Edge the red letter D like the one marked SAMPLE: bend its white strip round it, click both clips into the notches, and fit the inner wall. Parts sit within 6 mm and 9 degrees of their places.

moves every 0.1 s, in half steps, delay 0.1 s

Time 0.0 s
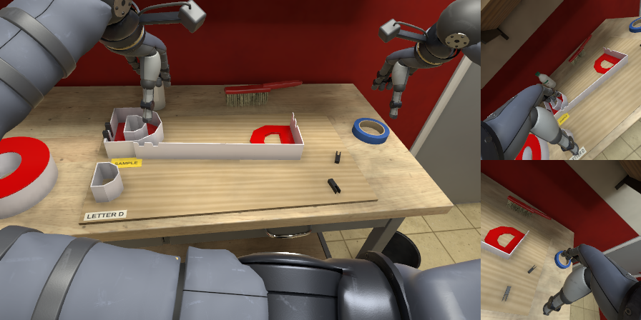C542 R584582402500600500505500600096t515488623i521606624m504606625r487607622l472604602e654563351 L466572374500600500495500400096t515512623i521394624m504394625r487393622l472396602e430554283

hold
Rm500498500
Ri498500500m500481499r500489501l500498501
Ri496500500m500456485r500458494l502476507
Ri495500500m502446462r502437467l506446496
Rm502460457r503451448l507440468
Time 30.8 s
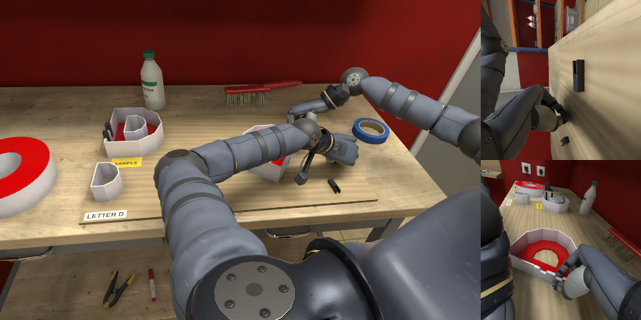C542 R545633424482591462409499541000t516530624i518546624m506546562r490543555l478542551e638595385 L577640416522571567405500531000t515459624i517447626m506456574r490460565l478461559e478597349

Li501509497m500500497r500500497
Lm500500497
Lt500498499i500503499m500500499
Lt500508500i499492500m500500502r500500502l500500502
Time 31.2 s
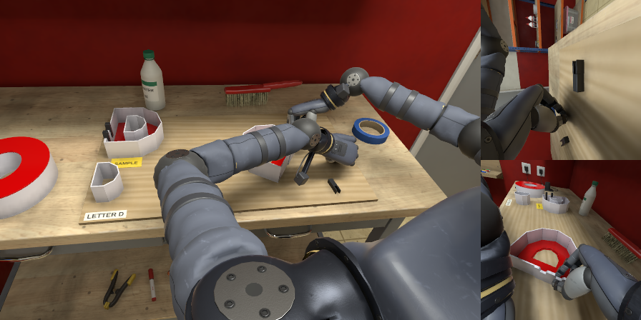C542 R545633424482591462409499541000t516530624i518546624m506546562r490543555l478542551e638595385 L577640416522571567405500531000t515459624i516448626m506456570r490460563l479461557e478597349

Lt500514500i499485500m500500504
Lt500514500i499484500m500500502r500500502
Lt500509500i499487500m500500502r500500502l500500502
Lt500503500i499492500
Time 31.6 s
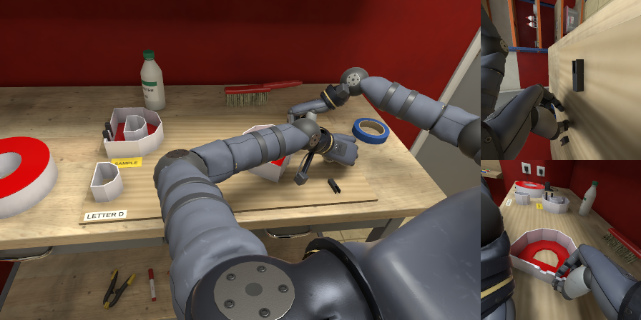C542 R545633424482591462409499541000t516530624i518546624m506546562r490543555l478542551e638595385 L576641416522571567405500531014t515473624i515432625m506456573r490460565l479461559e478597349

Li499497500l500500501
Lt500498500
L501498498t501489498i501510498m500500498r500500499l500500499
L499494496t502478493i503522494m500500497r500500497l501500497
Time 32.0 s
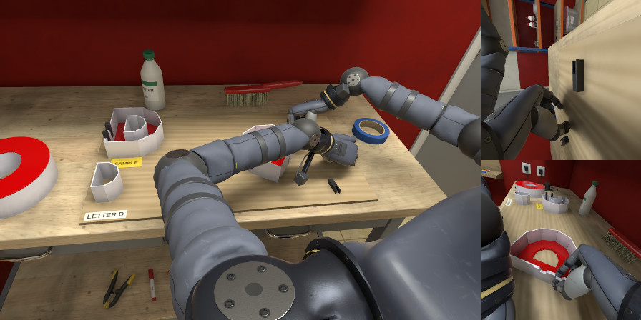C542 R545633424482591462409499541000t516530624i518546624m506546562r490543555l478542551e638595385 L577640416522571567405500531012t515470624i515431625m506456574r490460566l479461560e478597349

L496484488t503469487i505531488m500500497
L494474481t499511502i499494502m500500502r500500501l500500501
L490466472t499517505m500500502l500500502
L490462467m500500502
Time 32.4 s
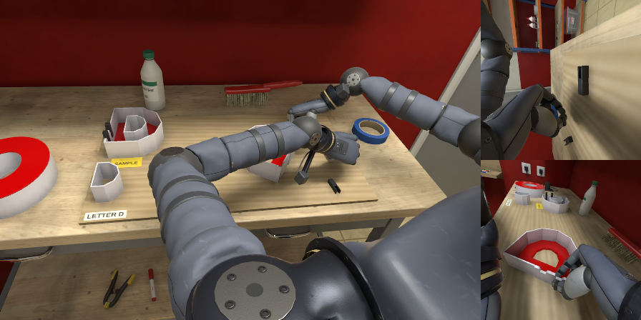C542 R545633424482591462409499541000t516530624i518546624m506546562r490543555l478542551e638595385 L575636412522571567405500531004t515467623i516438624m506456574r490460565l479461559e475595348

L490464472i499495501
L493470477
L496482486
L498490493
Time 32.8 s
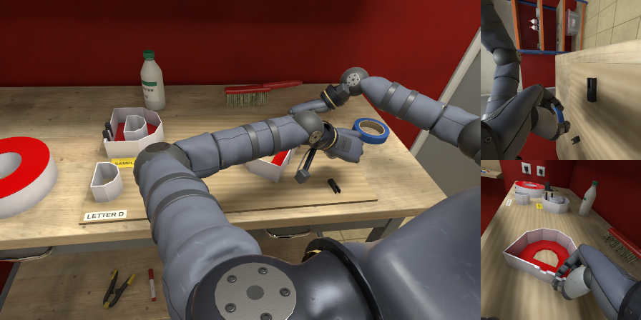C542 R545633424482591462409499541000t516530624i518546624m506546562r490543555l478542551e638595385 L574629407522571567405500531013t515473624i515434625m506456574r490460566l479461559e471592348

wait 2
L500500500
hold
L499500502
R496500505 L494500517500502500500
